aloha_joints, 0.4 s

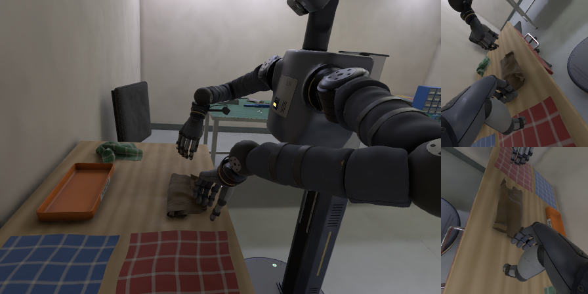R joints 34 64 -53 133 63 -63 -8, 373 -179 881, 4 -14 -99, 40 91 -11, 44, tips 15 17 125, 21 76 126, 4 76 125, -12 77 121, -27 79 109. L joints 59 80 -87 136 75 -36 -37, 350 197 883, 26 1 -97, -7 100 -1, 44, tips 15 -17 124, 21 -76 125, 4 -76 125, -13 -76 122, -28 -79 109. Torso joints 699. Base. Camera 460 771 1279, -19 -91 -36, -98 17 9
[1.036, 1.394, -1.522, 2.369, 1.316, -0.620, -0.654, 0.46, 0.015, -0.017, 0.124, 0.021, -0.076, 0.125, 0.004, -0.076, 0.125, -0.013, -0.076, 0.122, -0.028, -0.079, 0.109, 0.597, 1.118, -0.919, 2.327, 1.094, -1.092, -0.133, 0.46, 0.015, 0.017, 0.125, 0.021, 0.076, 0.126, 0.004, 0.076, 0.125, -0.012, 0.077, 0.121, -0.027, 0.079, 0.109, 0.699, 0.000, 0.000, 0.000]

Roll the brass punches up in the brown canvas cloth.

[1.036, 1.394, -1.522, 2.368, 1.317, -0.620, -0.656, 0.46, 0.015, -0.018, 0.124, 0.021, -0.076, 0.125, 0.004, -0.077, 0.125, -0.013, -0.076, 0.122, -0.028, -0.078, 0.109, 0.656, 0.965, -0.935, 2.286, 1.006, -1.292, 0.154, 0.47, 0.015, 0.017, 0.125, 0.021, 0.077, 0.126, 0.004, 0.077, 0.125, -0.012, 0.077, 0.121, -0.027, 0.079, 0.109, 0.699, 0.000, 0.000, 0.000]
